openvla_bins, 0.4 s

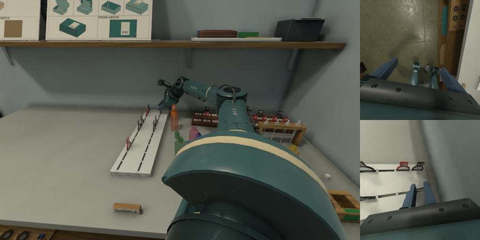R -109 -73 845, -61 43 67, 6 -81 58, 20. L -518 165 31, 0 87 49, 39 -45 80, 110. Base. Head -67 29. Camera 406, 0 -87 -49

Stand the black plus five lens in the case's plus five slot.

128 122 125 128 128 128 37 128 128 128 128 128 128 255 128 128 128 128 128
